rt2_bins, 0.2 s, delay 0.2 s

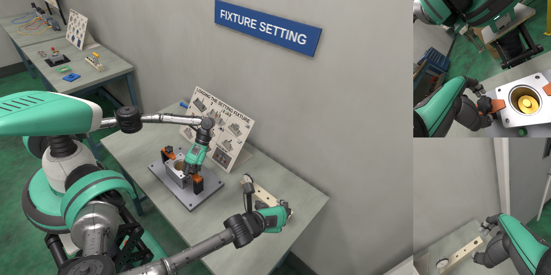R 437 -526 288, 59 49 -64, 64 -77 1, 44, tips 15 17 124, 24 76 125, 7 77 125, -10 40 66, -21 39 59. L 413 -166 154, 0 0 -100, 97 25 0, 49, tips 15 -15 124, 24 -79 126, 6 -79 126, -10 -41 61, -21 -38 57. Base. Camera 8 -691 963, 50 53 -68, 73 -68 0

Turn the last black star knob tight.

0 128 128 128 128 128 128 137 128 128 128 128 128 128 128 128 128 128 128 128 128 128 128 128 128 128 128 127 199 124 128 128 128 128 128 128 128 128 128 128 128 129 128 128 129 128 128 128
